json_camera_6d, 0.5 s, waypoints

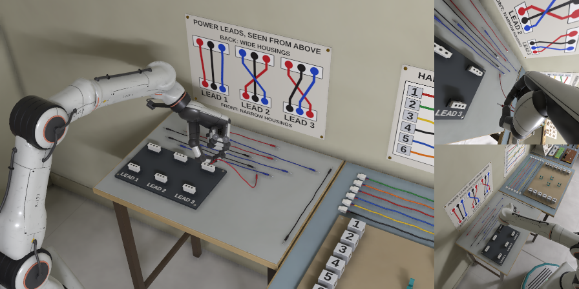R -8 55 1672, 19 98 1, 84 -17 51, 0, tips 25 55 155, 26 75 157, 9 64 88, -14 61 79, -31 59 72. Base. Camera 2030, -6 -77 -64
{"arm": {"position": [-0.008, 0.055, 1.672], "rotation": [-0.504, 0.093, 0.859, 0.843, -0.166, 0.512], "gripper": 0.000, "thumb": [0.025, 0.055, 0.155], "index": [0.026, 0.075, 0.157], "middle": [0.009, 0.064, 0.088], "ring": [-0.014, 0.061, 0.079], "little": [-0.031, 0.059, 0.072]}, "base": [0.000, 0.000, 0.000]}

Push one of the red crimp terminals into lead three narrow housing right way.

{"arm": {"position": [-0.051, 0.081, 1.700], "rotation": [-0.306, 0.523, 0.795, 0.600, -0.542, 0.588], "gripper": 0.000, "thumb": [0.026, 0.065, 0.149], "index": [0.028, 0.067, 0.153], "middle": [0.009, 0.064, 0.089], "ring": [-0.015, 0.061, 0.079], "little": [-0.030, 0.059, 0.072]}, "base": [0.000, 0.000, 0.000]}
